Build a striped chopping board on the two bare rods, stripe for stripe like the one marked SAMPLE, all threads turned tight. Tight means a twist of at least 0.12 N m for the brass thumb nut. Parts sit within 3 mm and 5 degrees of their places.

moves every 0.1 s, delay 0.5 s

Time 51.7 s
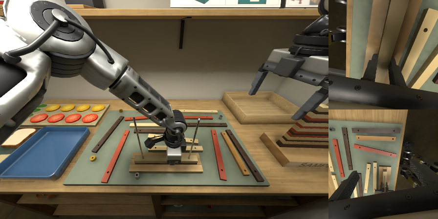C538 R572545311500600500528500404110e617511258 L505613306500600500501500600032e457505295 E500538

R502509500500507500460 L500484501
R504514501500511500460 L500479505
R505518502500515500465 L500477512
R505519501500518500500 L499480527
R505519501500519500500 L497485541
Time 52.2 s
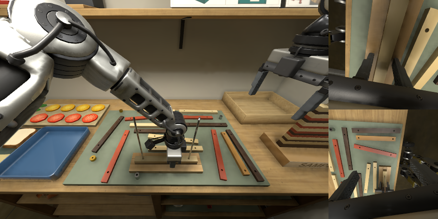C538 R572545311500600500527500404110e617511258 L505614305500600500501500600040e458506295 E500538

R505518502500519500500 L493491547
R505518502500518500500 L489495548500500500503
R506518501500518500500 L484497548
R506518501500519500500 L480498547
R506518501500519500500 L478497546e492523508
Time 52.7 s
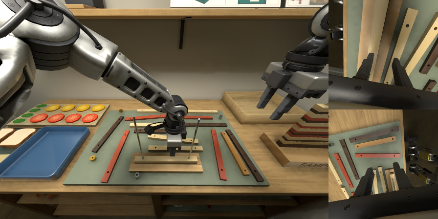C538 R574554311500600500501500400042e619514257 L505603314500600501501499600040e453502295 E500538

R506518501500519500500 L476497545e493526508
R506519501500518500500 L476497542e494527506
R507519502500518500500 L477497538500499500500e500526504
R507518502500519500500 L481498529
R507518501500519500500 L488498519
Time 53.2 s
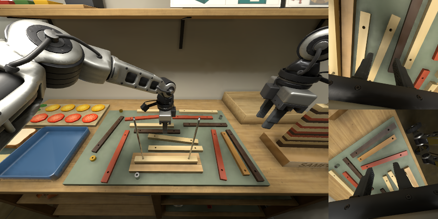C538 R578565312500600500462500407042e621519255 L496600343500600500501500600043e446514300 E500538

R507518501500518500500 L495499509
R507518501500518500500
R506517502501519500500 L500500501
R506516502501519500500e500501499
R506516501500518500500
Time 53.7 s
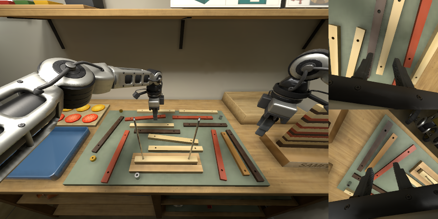C538 R581574313500600500434500424042e622522254 L485599360500600499500501600043e446525302 E500538

R506516502500518500500
R507517502500519500500
R507518501500519500500
R507519502500518500500
R507519502500516500500
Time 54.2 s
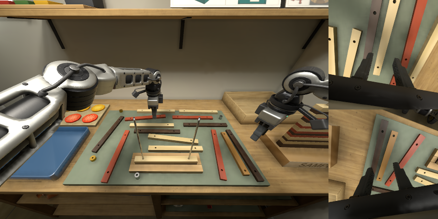C538 R585584314500600500411500455042e623524252 L484599361500600500500500600043e447527302 E500538

R507517501500513500500
R505513501500509500500
R503507501
hold
R500500500
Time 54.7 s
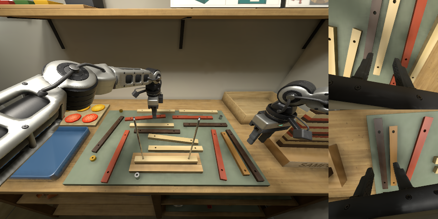C538 R589594315500600500401500485042e623526252 L484598361500600500500500600043e447527302 E500538

hold
R500501500500500500491
R500509499
R500518499
R499528501
R498534502e495503513
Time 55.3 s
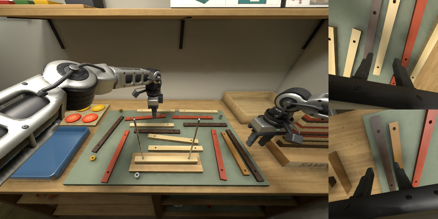C538 R590598315500600500400500496042e623528253 L484598361500600500500500600043e447527302 E500538

R499534501e496505511
R500528501e498510507
R500522500e499509504
R499514500e499506504
R500507500
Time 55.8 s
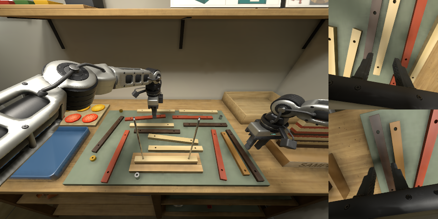C538 R590606315500600500400500496033e623529255 L484598361500600500500500600043e447527302 E500538

hold
hold
hold
R500499500500500500467
hold
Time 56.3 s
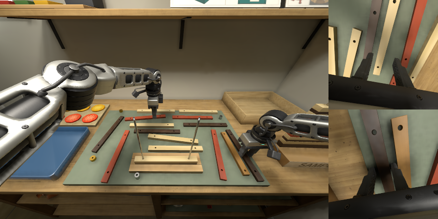C538 R590620315500600500400500496033e621533259 L484598361500600500500500600043e447526302 E500538

R500500500
hold
hold
hold
R500491500
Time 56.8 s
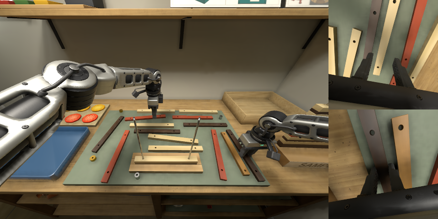C538 R590620315500600500400500496023e621533259 L484599361500600500500500600043e447527302 E500538

R500482500
R500479500500501500500
R499479500500503500500
R498479501500508500500
R497478502500513500500
R493475504500517500500
R488473506500518500500
R483473509500518499500
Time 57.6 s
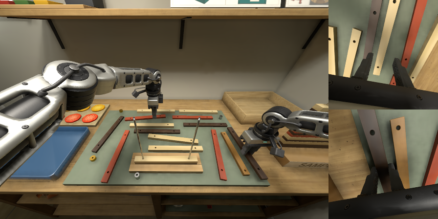C538 R590614315500600500400500497023e622532257 L484598361500600500500500600043e447527302 E500538

R478473511499519500500e492487516
R472471514500519500500e487484523
R468471517500518500500
R464470518500518500500
R461470518500519500500
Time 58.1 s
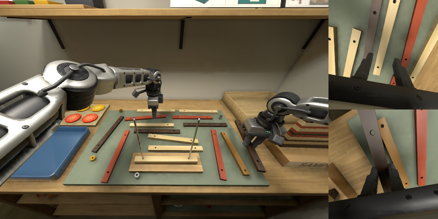C538 R587601317500600500402500522023e622529256 L484599361500600500500500600043e447527302 E500538

R460469515500519500500
R459470509500519500500
R459471501500519500500
R459472496500518501500e479481514
R460474490500518501500e479479511
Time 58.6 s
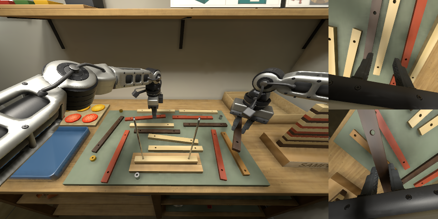C538 R571585325500600500416500554023e615521268 L484598361500600500500500600043e447526302 E500538

R460475487500519500500
R460476484500519500500
R460477483500519500500
R461478482500519500500
R462478481500519501500
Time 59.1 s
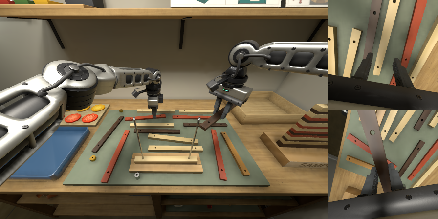C538 R548569328500600500440500580023e602512280 L484599361500600500500500600043e447526302 E500538

R463479481500518501500
R466480483500516500500
R474485487499513500500
R483491492499509501500
R492495496500504501500
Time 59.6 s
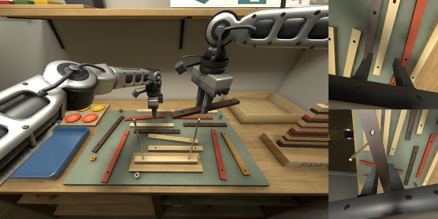C538 R526556320501600500473500596023e589501285 L484599361500600500500500600043e447527302 E500538

hold
R500500500500500500500
hold
R499501500
R495502496
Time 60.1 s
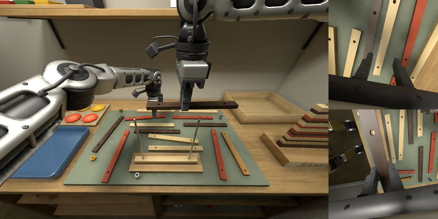C538 R511547311500600500499500600023e578493286 L484599361500600500500500600043e447527302 E500538

R489502493
R479502491
R470501490
R469500492
R474500495
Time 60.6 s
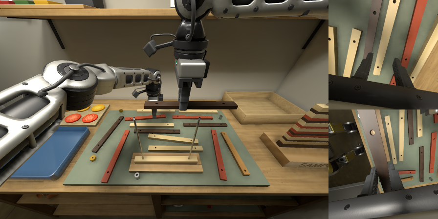C538 R509547311500600500500500600023e577492286 L484599361500600500500500600043e447527302 E500538

R484502497
R493504499e492498500
R498503500
hold
R500500500
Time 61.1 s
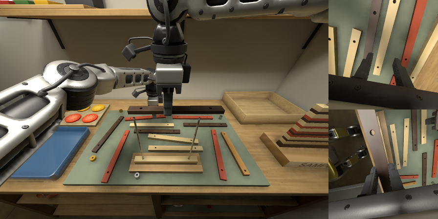C538 R497547306500600500500500600023e565490288 L484599361500600500500500600043e447527302 E500538

hold
R500501500
R501504500
R501508500
R501509500
R500507500
R500506500
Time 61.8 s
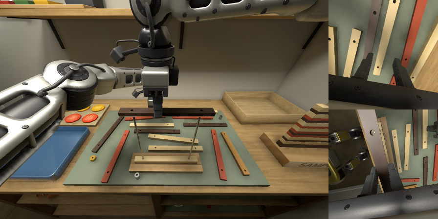C538 R493548306500600500500500600023e563490288 L484599361500600500500500600043e447527302 E500538

R500506500
R499505501
R498504502
R499503501
R501502499
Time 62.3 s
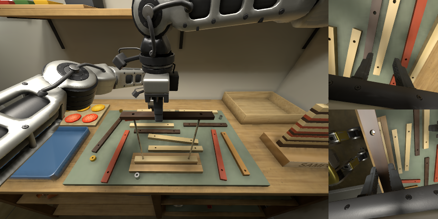C538 R493552306500600500500500600023e563491289 L484599361500600500500500600043e447526302 E500538

R503501498
R504501498
R501501500
R499501501
R498501501
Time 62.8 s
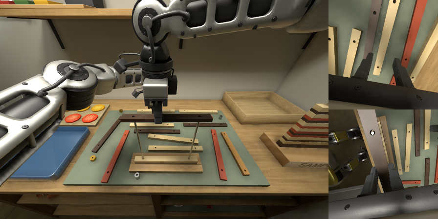C538 R493554306500600500500500600023e563492290 L484599361500600500500500600043e447527302 E500538

hold
R500500500
hold
R500501500
R500509500
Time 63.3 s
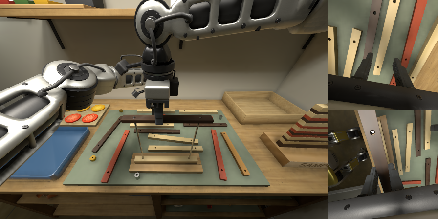C538 R494555306500600500500500600023e563492290 L484599361500600500500500600043e447527302 E500538

R500520500
R500534500
R500545500e493508506
R500552500e486503503
R500553500e480501502
R500554500e476503503
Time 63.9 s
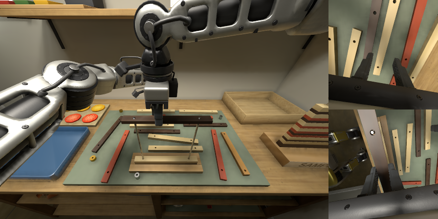C538 R493557306500600500500500600023e563493290 L484598361500600500500500600043e447527302 E500538

R500553500e472505504
R500551500e471508504
R500545500e473511504
R500533500e479510503
R500520500500500500517e486507501
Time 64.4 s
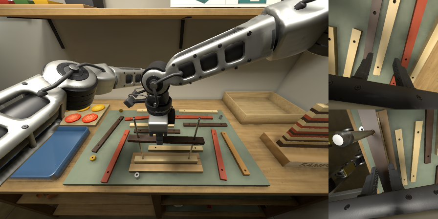C538 R493581306500600500500500600023e558496293 L484598361500600500500500600043e447526302 E500538

R500509500e493503500
Re499501500
hold
hold
hold
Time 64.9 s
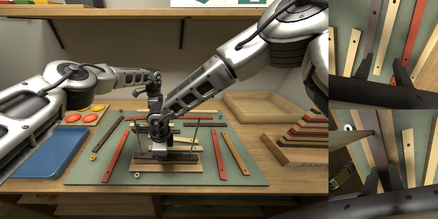C538 R493607306500600500500500600023e544501295 L484599361500600500500500600043e447527302 E500538

R500500500
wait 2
R500492500
R499483501
R495478505500495500500
R492479509500490500500
R494482516500485500500
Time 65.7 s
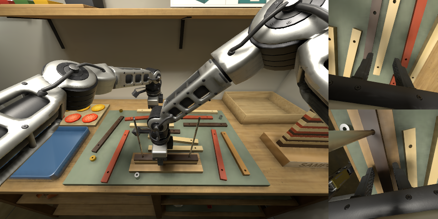C538 R493609306500600500500500600040e542502295 L484598361500600500500500600043e447526302 E500538

R500486520500482500500
R512491522500481500500
R524496524500482500503
R535499525500482500500
R544502525501482500500
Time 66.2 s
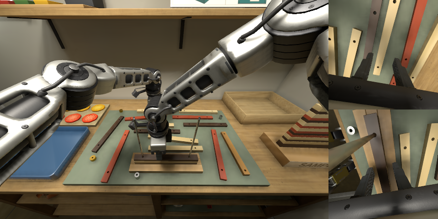C538 R492601308500600500493500600040e544499294 L484598361500600500500500600043e447526302 E500538

R549504523501483500500e546516501
R551505520500484500500e548519498
R552505517500484500500e547520494
R551505514500483499500e542517491
R550505509500482499500e537512488 L500499500
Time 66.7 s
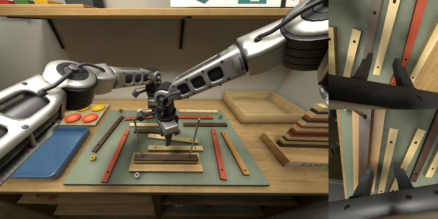C538 R501596320500600499459500591043e556502296 L484598361500600500500500600043e447526302 E500538

R547504505500481500500e538515485
R541502498500481500500e535512483
R536501492501481500500
R530499486501481500500 L500500500
R525498480500482500500e526504479
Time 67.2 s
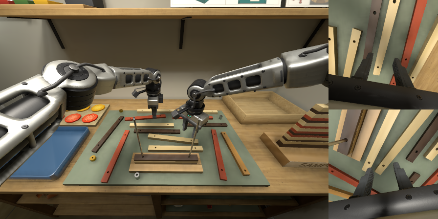C538 R528599331500600500433500574043e581512294 L484598361500600500500500600043e447526302 E500538

R522496476500482499500e527509477
R520496474500483499500
R515497477500487500500
R509497483499492500500
R505499491499496500500
